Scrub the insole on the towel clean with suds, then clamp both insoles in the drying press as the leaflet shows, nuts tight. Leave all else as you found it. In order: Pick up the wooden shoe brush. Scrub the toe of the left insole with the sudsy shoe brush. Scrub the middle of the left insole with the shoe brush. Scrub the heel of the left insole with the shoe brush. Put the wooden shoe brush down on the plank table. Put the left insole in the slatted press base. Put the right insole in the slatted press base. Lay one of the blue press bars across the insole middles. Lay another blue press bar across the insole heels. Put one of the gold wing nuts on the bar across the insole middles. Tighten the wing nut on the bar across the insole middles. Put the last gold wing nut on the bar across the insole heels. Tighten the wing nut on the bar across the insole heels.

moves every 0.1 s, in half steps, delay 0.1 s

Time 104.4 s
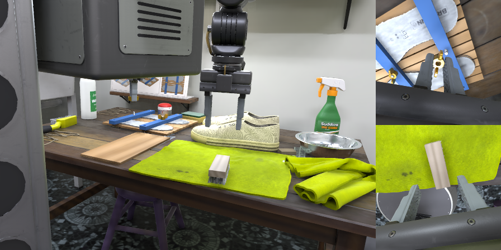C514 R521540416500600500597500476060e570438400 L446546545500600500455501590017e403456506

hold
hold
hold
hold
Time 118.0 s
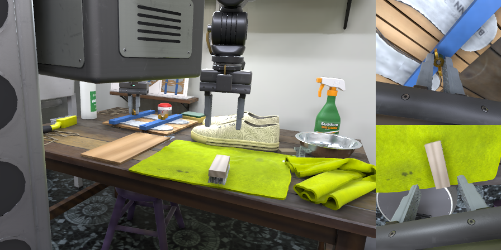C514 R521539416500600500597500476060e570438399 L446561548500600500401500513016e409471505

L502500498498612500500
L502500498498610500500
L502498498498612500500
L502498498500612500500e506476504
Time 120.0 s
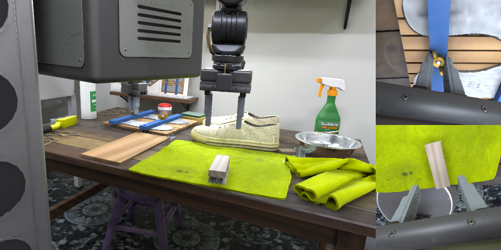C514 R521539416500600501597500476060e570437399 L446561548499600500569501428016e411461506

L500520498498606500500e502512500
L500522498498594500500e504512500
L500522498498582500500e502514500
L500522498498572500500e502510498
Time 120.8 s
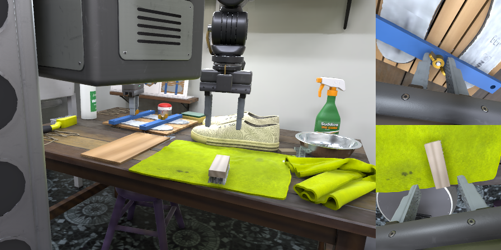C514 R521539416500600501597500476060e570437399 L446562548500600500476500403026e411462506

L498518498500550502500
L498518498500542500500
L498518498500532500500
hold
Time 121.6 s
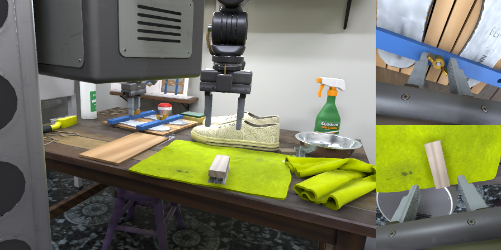C514 R521539416500600501597500476060e570437399 L446562548500600500459500409031e411463506

hold
hold
hold
hold
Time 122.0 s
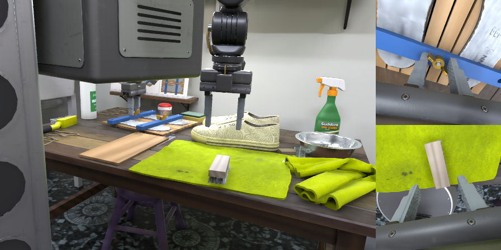C514 R521539416500600501597500476060e570437399 L446562548500600500459500409031e411463506

hold
hold
hold
hold
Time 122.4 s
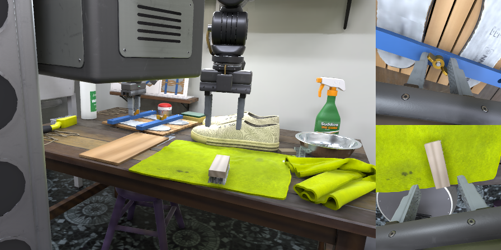C514 R521539416500600501597500476060e570437399 L446562548500600500459500409031e411463506

hold
hold
hold
hold
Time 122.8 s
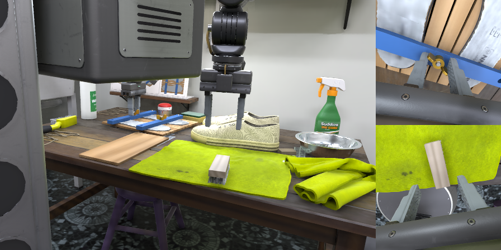C514 R521539416500600501597500476060e570437399 L446562548500600500459500409032e411463506

hold
hold
hold
hold
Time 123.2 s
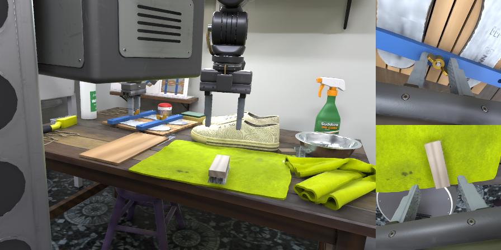C514 R521539416500600501597500476060e570437399 L446562548500600500459500409032e411463506

hold
hold
hold
hold
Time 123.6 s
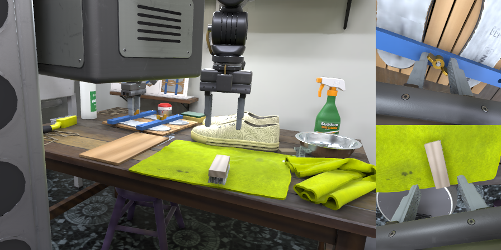C514 R521539416500600501597500476060e570437399 L446562548500600500459500409032e411463506

hold
hold
hold
hold
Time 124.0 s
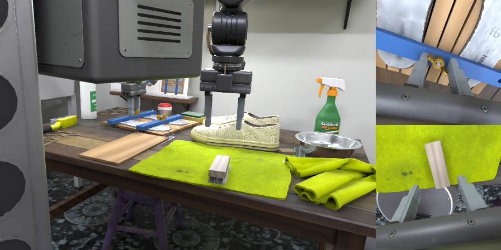C514 R521539416500600501597500476060e570437399 L446562548500600500459500409032e411463506

hold
hold
hold
hold
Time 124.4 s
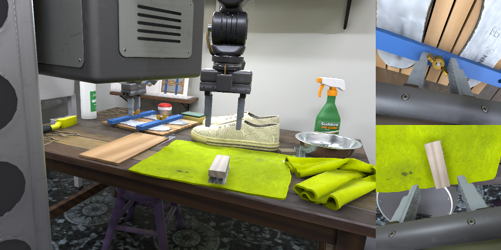C514 R521539416500600501597500476060e570437399 L446562548500600500458500409032e411463506

hold
hold
hold
hold
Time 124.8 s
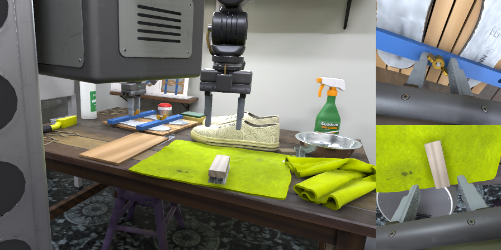C514 R521539416500600501597500476060e570437399 L446562548500600500458500409032e411463506

hold
hold
hold
hold
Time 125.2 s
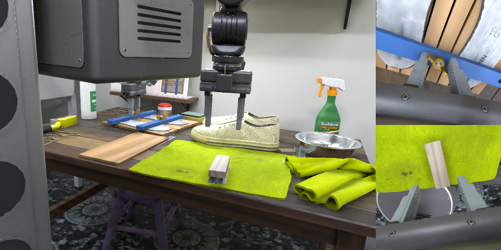C514 R521539416500600501597500476060e570437399 L446562548500600500458500409032e411463506

L498510498500486502500
L498506498500458502512
L498500498500462502500
L498494498
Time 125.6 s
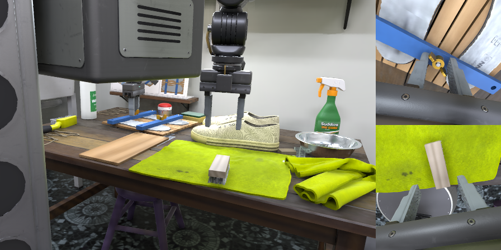C514 R521539416500600500597500476060e570437399 L446562548500600500478500403038e411464506

L498492500500502500500
L500490500
L500476500
L500452498
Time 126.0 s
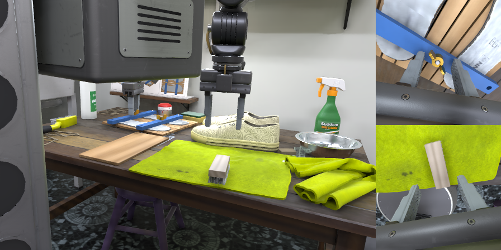C514 R521539416500600500597500476060e570437399 L446561547500600500479500402044e410463506

L505426492
L507410483
L512406469
L513410459
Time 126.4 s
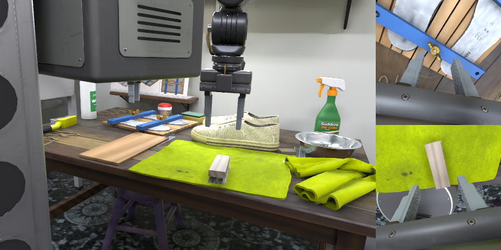C514 R521539416500600500597500476060e570437399 L447546545500600500478500402044e407455506

L518414453e479440490
L518416453e487436489
L515430461
L510448471
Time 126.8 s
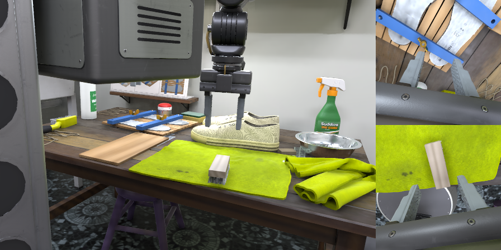C514 R521539416500600500597500476060e570437399 L450529536500600501478500402044e402444504

L505476484e498476494
L500492494e502490498
Le504498500
hold
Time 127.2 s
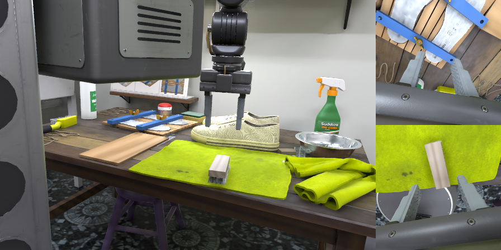C514 R521539416500600500597500476060e570437399 L451524533500600500478500402044e401438503

hold
hold
hold
hold
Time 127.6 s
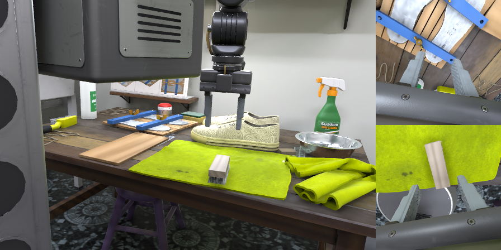C514 R521539416500600500597500476060e570437399 L451524534500600500479500402044e401438503

hold
hold
hold
hold
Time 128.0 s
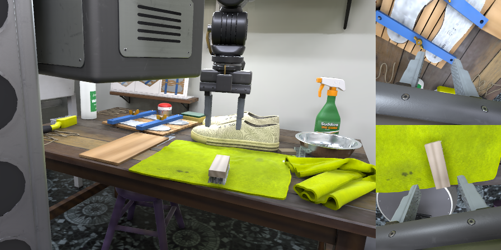C514 R521539416500600500597500476060e570437399 L451524534500600500479500402044e401438503

hold
hold
hold
hold
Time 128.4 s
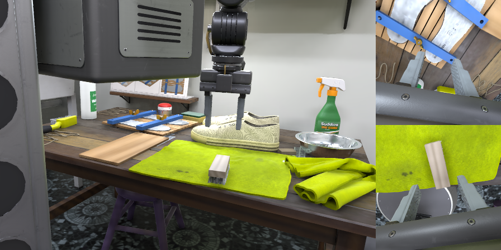C514 R521539416500600500597500476060e570437399 L451524534500600500479500402044e401438503

hold
hold
hold
hold
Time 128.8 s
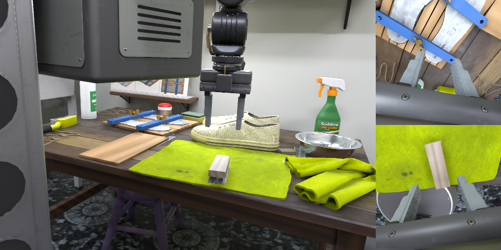C514 R521539416500600500597500476060e570437399 L451524534500600500479500402044e401438503

done
